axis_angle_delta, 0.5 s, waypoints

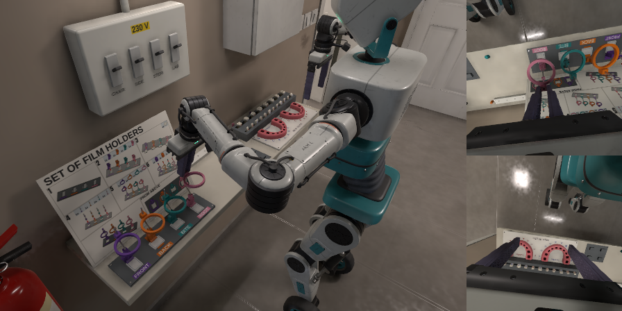R 290 -200 222, 0 0 -100, 0 100 0, 128. L 427 446 159, 28 -1 -96, 2 100 0, 15. Base. Camera -111 930 795, 45 -63 -63, -81 -59 2

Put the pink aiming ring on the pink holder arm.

right position: 0.0 0.0 0.0
left position: 0.0 0.1 -0.6; gripper: 0.0
base: 0.0 0.0 0.0
